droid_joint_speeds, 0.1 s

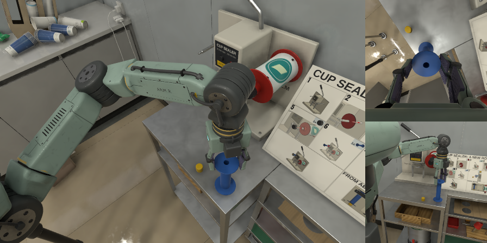R joints -26 105 77 92 -106 -102 49, 707 -193 956, 0 0 -100, 88 -47 0, 61. Torso joints 597. Base. Camera 509 -387 1446, 30 59 -75, 81 -58 -13

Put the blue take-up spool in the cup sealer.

[-0.43, 0.15, -0.29, 0.37, 0.07, 0.13, -0.12, 0.58, -0.006, 0.000, 0.000, 0.00]
